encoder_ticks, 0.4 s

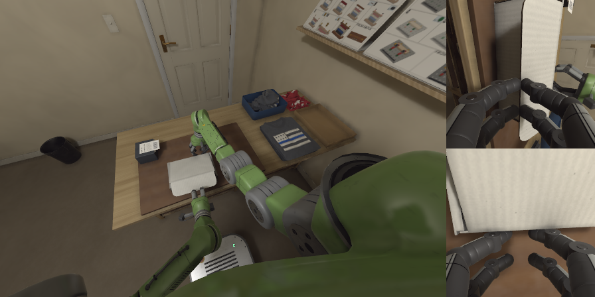R joints -10 33 21 39 153 112 64, 629 -54 861, 0 17 -99, -1 99 17, 18, tips 19 -17 147, 18 17 146, -18 17 147, -18 -17 146. L joints -67 -46 41 101 103 86 45, 371 2 903, 83 -3 -56, 56 -2 83, 0, tips 18 6 148, 18 -7 147, -18 -9 146, -18 5 147. Torso joints 750. Base. Camera 102 -24 1588, 56 -19 -81, -33 -94 0
1931,2428,2291,2486,3793,3319,2775,18,19,-17,147,18,17,146,-18,17,147,-18,-17,146,1289,1519,2511,3202,3220,3028,2565,0,18,6,148,18,-7,147,-18,-9,146,-18,5,147,750,0,0,2048

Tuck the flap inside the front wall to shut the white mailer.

1931,2429,2290,2485,3794,3318,2775,18,18,-16,147,18,17,146,-18,16,146,-18,-16,146,1318,1537,2501,3185,3233,2992,2567,0,18,4,147,18,-4,146,-18,-7,146,-18,4,147,750,0,0,2048
